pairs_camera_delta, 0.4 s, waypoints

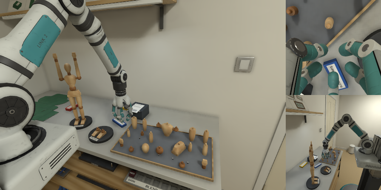R -112 133 898, 5 92 40, -84 -17 51, 38, tips 0 -27 147, 26 -8 147, 16 21 147, -16 22 147, -25 -8 147. Camera 600, -4 -91 -41

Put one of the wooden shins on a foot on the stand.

position x=+119 y=-17 z=+9 rotation rx=+0.8 ry=+8.8 rz=+4.5 grip=+1 thumb thumb_x=+0 thumb_y=+1 thumb_z=+0 index index_x=+0 index_y=+0 index_z=+0 middle middle_x=+0 middle_y=+0 middle_z=+0 ring ring_x=+0 ring_y=+0 ring_z=+0 little little_x=+0 little_y=+0 little_z=+0
